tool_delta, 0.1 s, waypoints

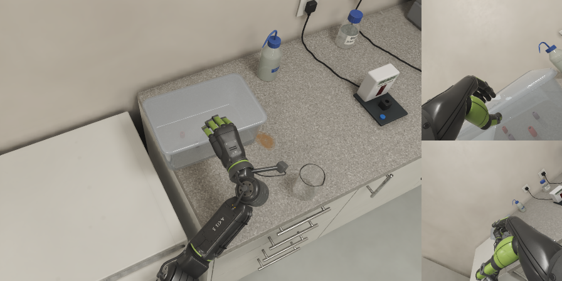R 387 527 235, -99 14 -1, -1 4 100, 96, tips 15 -12 123, 21 106 124, 4 106 125, -13 107 122, -28 104 102. L 53 846 592, -31 63 71, 25 78 -57, 35, tips 15 -18 125, 21 -68 126, 4 -68 125, -12 -69 122, -28 -69 109. Camera 990, 3 83 55, 100 -3 0

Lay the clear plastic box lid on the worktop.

R500500500 L503484491500500500496t500501499i500506500m500505500r500505500l500505500
